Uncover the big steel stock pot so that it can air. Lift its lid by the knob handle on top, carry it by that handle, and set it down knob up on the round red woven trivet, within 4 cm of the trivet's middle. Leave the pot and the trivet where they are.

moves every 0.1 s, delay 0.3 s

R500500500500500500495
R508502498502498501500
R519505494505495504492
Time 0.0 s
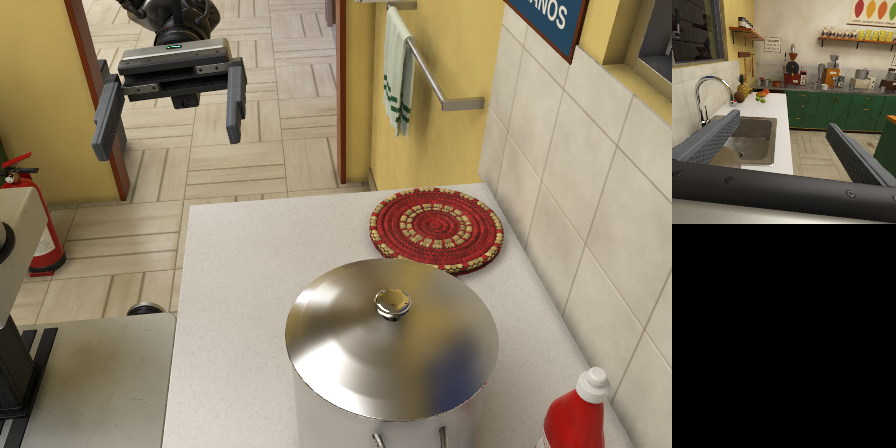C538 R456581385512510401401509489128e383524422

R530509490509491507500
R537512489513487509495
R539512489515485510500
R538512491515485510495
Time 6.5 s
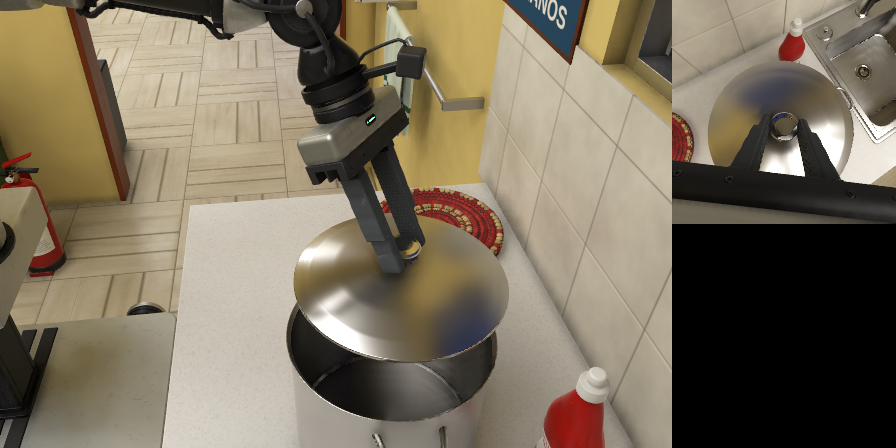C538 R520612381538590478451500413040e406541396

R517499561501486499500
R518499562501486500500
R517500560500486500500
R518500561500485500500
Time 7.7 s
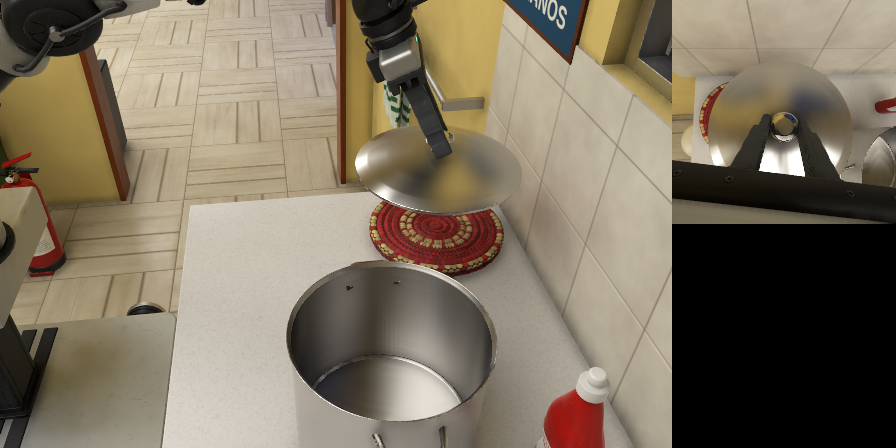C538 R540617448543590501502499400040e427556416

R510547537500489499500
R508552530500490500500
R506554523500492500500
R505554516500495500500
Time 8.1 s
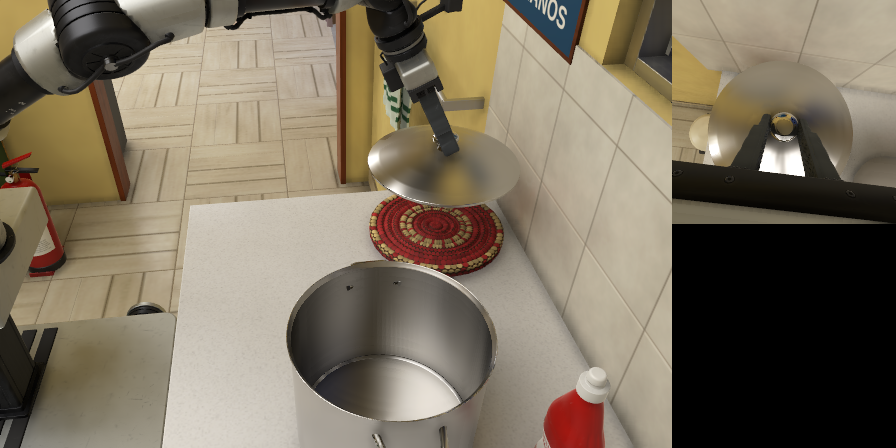C538 R544629463543590507516500401040e434566422

R502550510
R501545506
R500538503
R500532501
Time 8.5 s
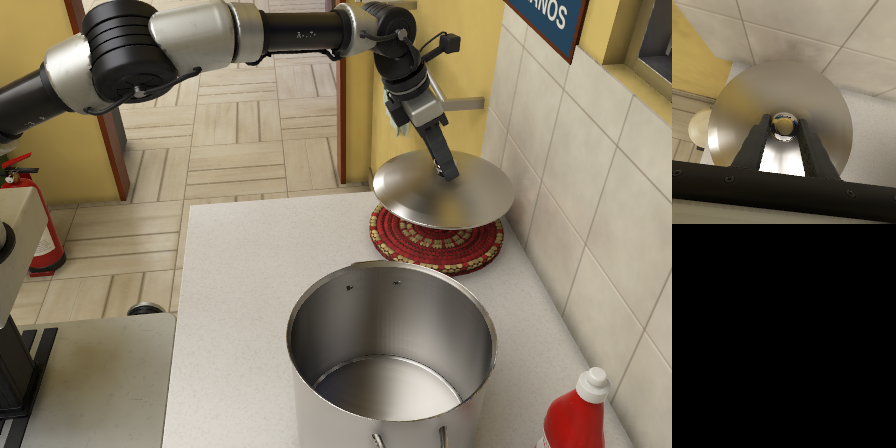C538 R546648471542590511525500403040e438575424

R499524501
R499516500
R499509500
hold
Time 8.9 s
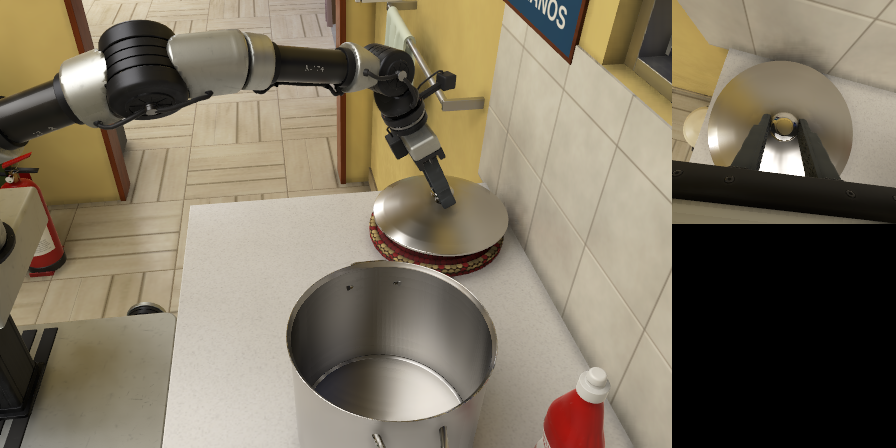C538 R547663472542590511525500403040e440580425

hold
hold
R500502500500500500516
hold
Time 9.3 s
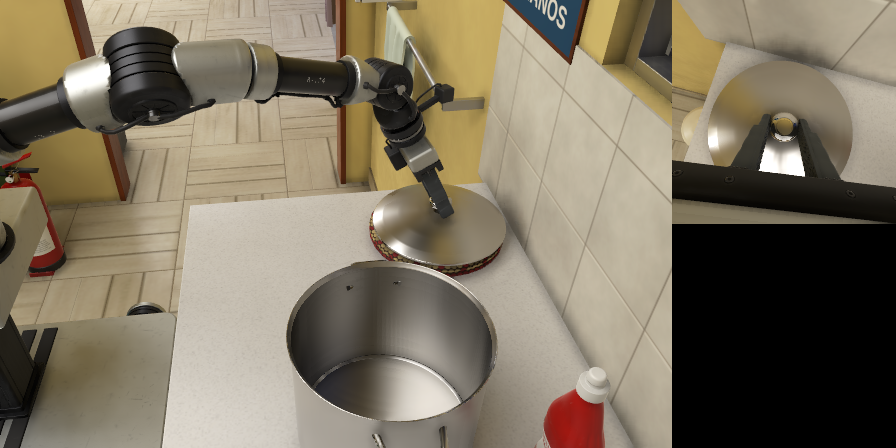C538 R546665472542590511525500403040e440581425

hold
hold
R498495499499500500524
R494486498
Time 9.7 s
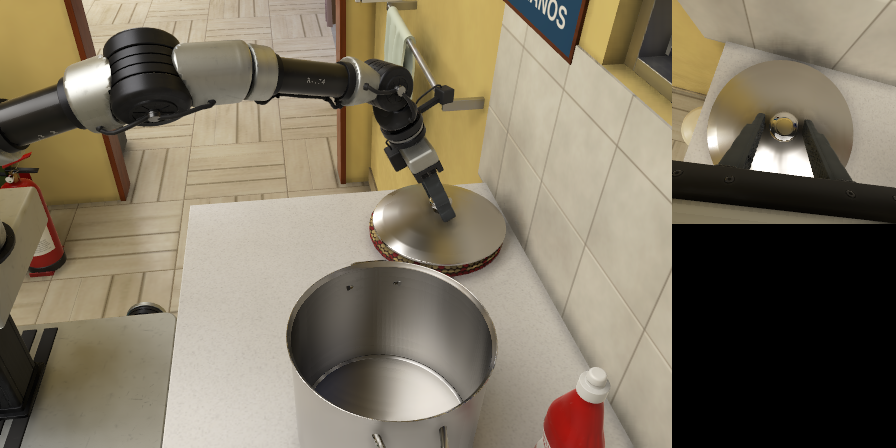C538 R546666472542590511525500403056e440581425

R488474497
R483463495
R479456494
R477452494
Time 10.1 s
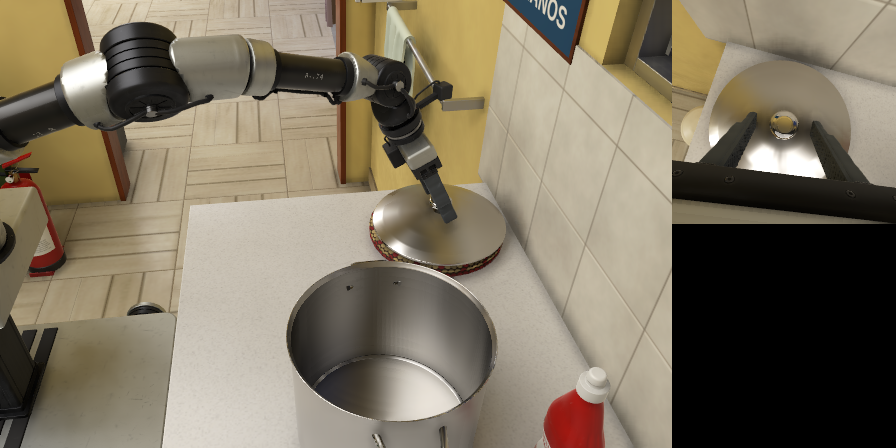C538 R545662472542590510525499403080e439577424

R478455494
R482462496
R487474497
hold
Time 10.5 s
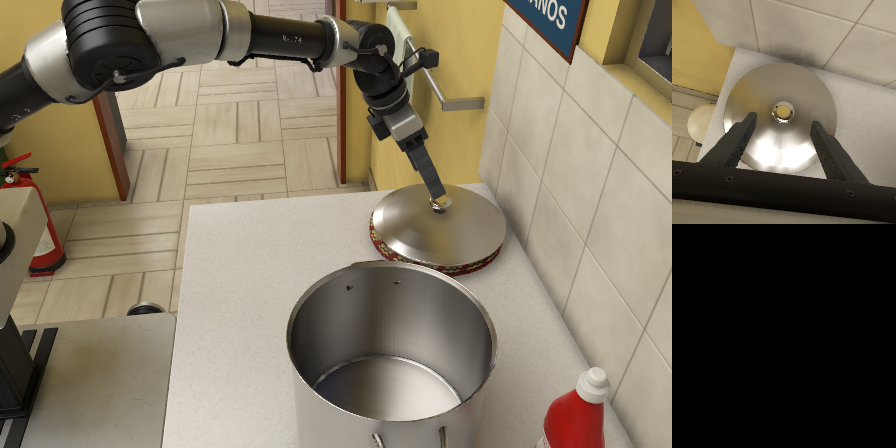C538 R537645469543590511525499403080e432563419

R497495499
R500499500
hold
hold
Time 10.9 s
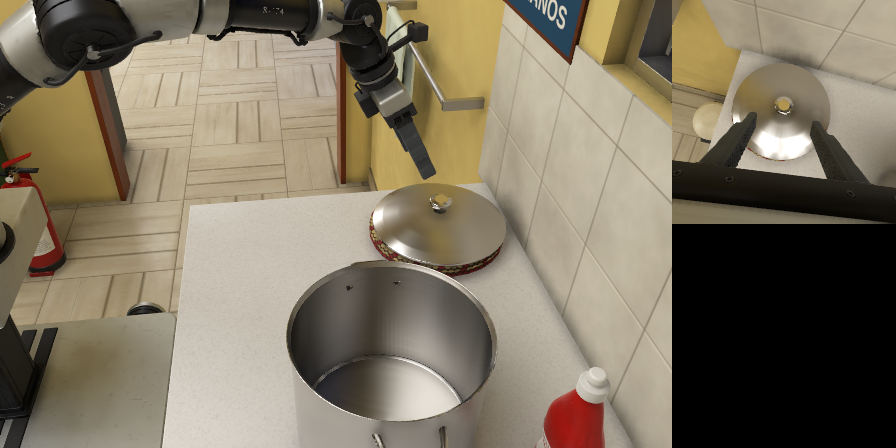C538 R534639469542590511525500403080e429558418

hold
hold
hold
hold
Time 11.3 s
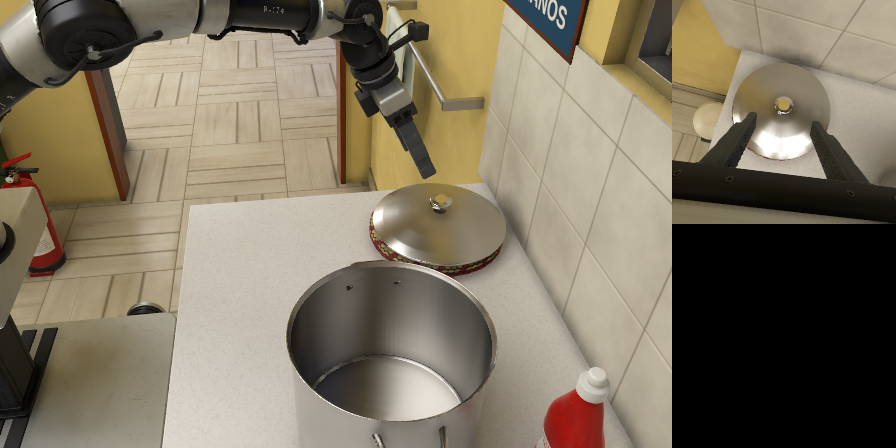C538 R534639469542590511525500403080e429558418

hold
hold
hold
hold
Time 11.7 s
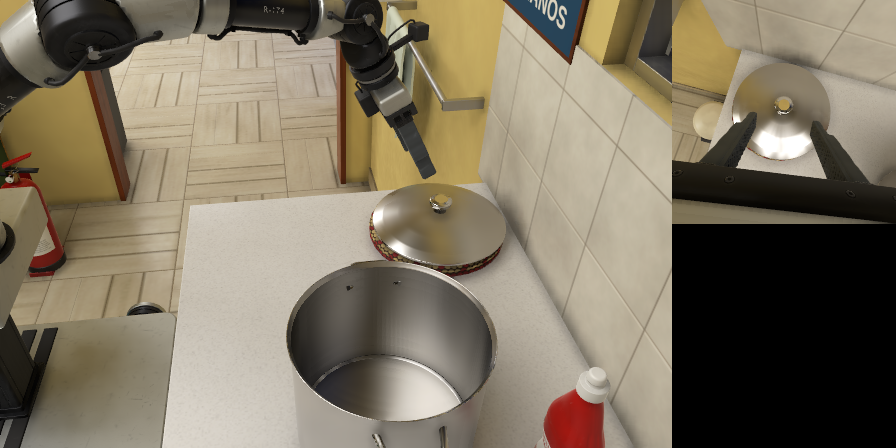C538 R534639469542590510525500403080e429558418

hold
hold
hold
hold
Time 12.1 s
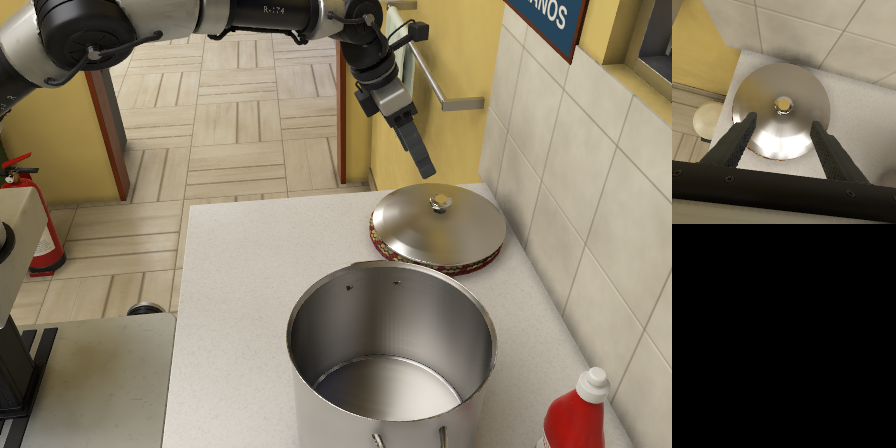C538 R534639469542590510525500403080e429558418

done
